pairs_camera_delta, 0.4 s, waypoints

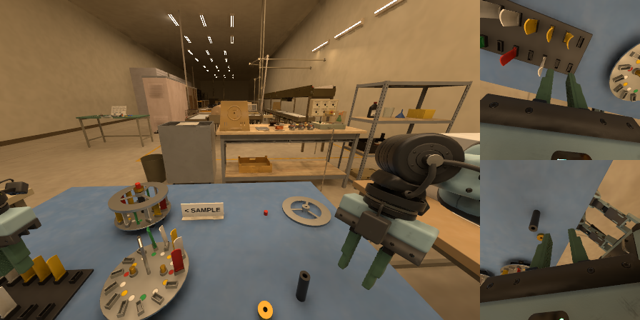R 204 193 281, -24 95 21, 53 31 -79, 28. L -448 211 318, 1 94 35, 99 -6 13, 22. Base. Camera 434, 0 -94 -35

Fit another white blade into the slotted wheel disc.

L: position x=-35 y=+26 z=-11 rotation rx=-0.2 ry=+5.1 rz=+2.3
